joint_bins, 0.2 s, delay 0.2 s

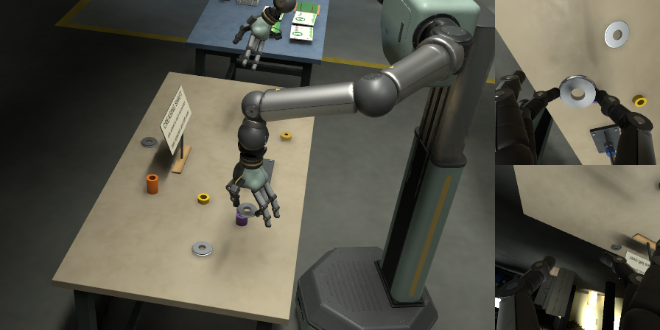R joints 77 69 -78 126 -78 -38 37, 550 -339 1116, 59 -13 -80, -17 95 -28, 64, tips 0 -42 145, 23 102 130, 0 40 147, -23 102 130. L joints 91 46 -109 73 -72 6 -100, 593 382 992, -1 0 -100, 78 -62 -1, 50, tips 0 35 145, 23 -78 144, 0 -32 146, -23 -78 144. Torso joints 878. Base. Camera 813 1660 2065, -13 -80 -58, -99 11 7

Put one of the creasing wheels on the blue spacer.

128 128 128 128 128 128 128 128 128 128 128 128 128 128 128 128 128 128 128 128 138 115 122 142 130 133 144 70 128 128 128 128 128 128 128 128 128 128 128 128 128 128 128 128
